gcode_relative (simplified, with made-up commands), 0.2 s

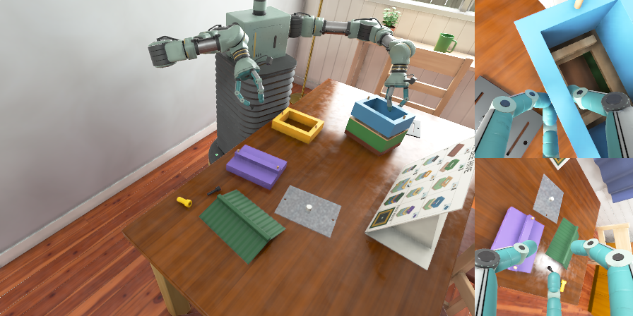R 504 -325 278, 76 -7 -64, 28 -87 42, 50, tips 0 -33 146, 28 17 146, -28 17 146. L 672 302 145, 41 -28 -87, 6 -94 33, 16, tips 0 25 146, 8 -8 142, -6 -10 142. Base. Camera 1231 -853 807, -62 39 -68, 51 86 3

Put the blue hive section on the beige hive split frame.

T1 G91 G1 X0.0 Y0.0 Z0.0 A0.0 B0.0 C0.0 S50.1
T2 G91 G1 X0.1 Y0.1 Z-4.3 A0.0 B0.0 C0.0 S1.4
